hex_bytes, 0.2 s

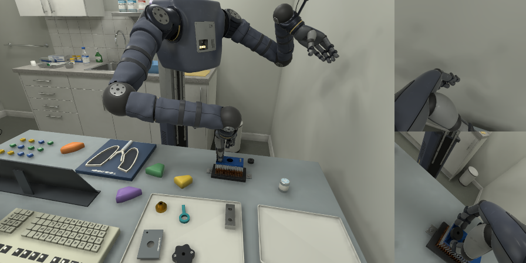R 86 450 672, 0 100 0, 8 0 100, 30, tips 15 24 124, 24 69 125, 6 69 125, -10 40 61, -22 40 54. L 463 116 831, 13 66 -74, -95 -13 -29, 96, tips 15 12 123, 21 -106 124, 4 -106 125, -13 -107 122, -28 -104 102. Base. Camera 535, 0 46 89, 100 0 0

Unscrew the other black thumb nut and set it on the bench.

8067F87FA806822C92B048008008008008008008008008008007FB81980E80182B800800800800800800000800800800800800800800800800800800800800800800800800800
